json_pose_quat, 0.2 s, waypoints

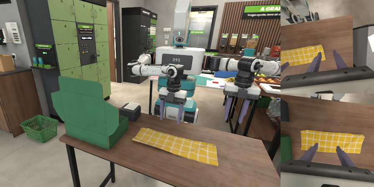R 482 66 141, 1 0 -100, 3 100 0, 80. L 427 352 193, 0 0 -100, -2 100 0, 50. Base. Camera 1186 205 558, -85 -38 -36, -42 91 2
{"right": {"position": [0.482, 0.066, 0.141], "rotation": [0.003, 0.014, 1.000, 0.002], "gripper": 0.080}, "left": {"position": [0.427, 0.352, 0.193], "rotation": [0.002, -0.011, 1.000, 0.000], "gripper": 0.050}, "base": [0.000, 0.000, 0.000]}

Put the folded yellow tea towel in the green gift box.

{"right": {"position": [0.492, 0.078, 0.112], "rotation": [-0.001, 0.005, 1.000, 0.003], "gripper": 0.083}, "left": {"position": [0.427, 0.352, 0.192]}}
